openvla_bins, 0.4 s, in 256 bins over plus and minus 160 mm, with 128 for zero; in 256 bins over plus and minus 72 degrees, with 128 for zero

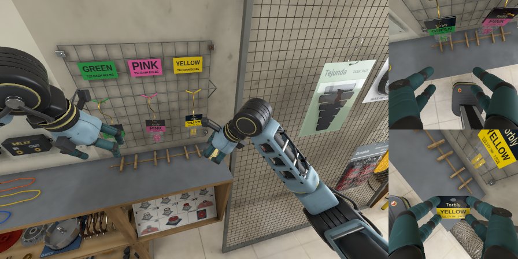R 64 67 524, -30 43 85, 40 -75 52, 44, tips 19 -30 130, 19 30 131, -19 30 131, -19 -30 131. L -240 49 391, 0 51 86, 100 -4 3, 66, tips 19 41 131, 19 -41 131, -19 -41 131, -19 41 131. Base. Head 0 37. Camera 516, 0 -80 -61

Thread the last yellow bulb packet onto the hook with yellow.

102 94 101 140 143 179 67 128 128 128 128 128 128 128 128 128 128 128 128 128 128 128 128 128 128 153 128 128 128 128 128 128 128 128 128 128 128 128 128 128 128 128 128
